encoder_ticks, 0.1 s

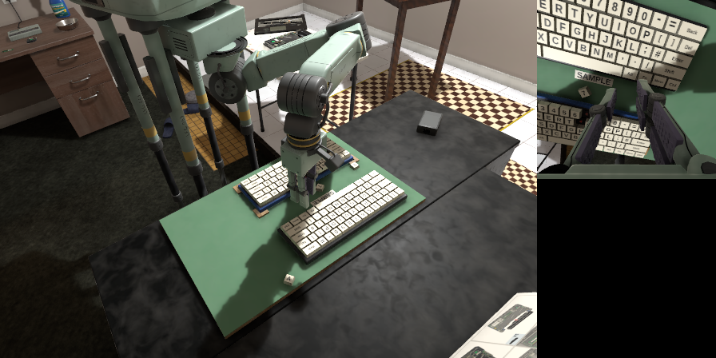R joints -31 110 78 106 67 96 -76, 637 -200 80, -1 0 -100, -4 -100 0, 28. Torso joints 591. Base. Camera 949 -620 635, -51 51 -69, 77 63 -10
1700,3300,2938,3249,2813,3137,1188,28,591,0,0,2048

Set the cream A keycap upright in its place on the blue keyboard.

1817,3314,2992,3132,2824,3126,1124,28,591,0,0,2048
